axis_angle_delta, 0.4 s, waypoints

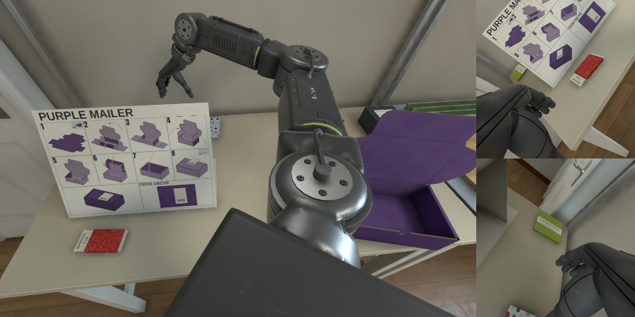R 539 -492 1024, -9 -1 -100, 95 31 -9, 81, tips 13 -10 103, 18 89 104, 3 89 106, -11 89 102, -23 85 87. L 547 148 981, -2 6 -100, -29 95 6, 81, tips 13 10 103, 17 -88 104, 3 -89 105, -10 -89 102, -24 -87 86. Base. Head -62 49. Camera 91 -70 1382, 31 -58 -75, -88 -47 0

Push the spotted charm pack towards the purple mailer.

right position: -1.0 -7.5 -13.4; rotation: -0.47 0.68 -0.56 4.5; thumb: 0.0 0.0 0.0; index: 0.0 0.0 0.1; middle: 0.0 0.0 0.0; ring: 0.0 0.0 0.0; little: -0.1 0.2 -0.2
left position: 0.0 0.0 0.0; rotation: -0.75 0.63 -0.17 0.1; thumb: 0.0 -0.1 0.0; index: 0.0 0.1 0.0; middle: 0.0 0.0 0.0; ring: 0.0 -0.1 0.0; little: 0.0 0.0 -0.1
base: 0.0 0.0 0.0
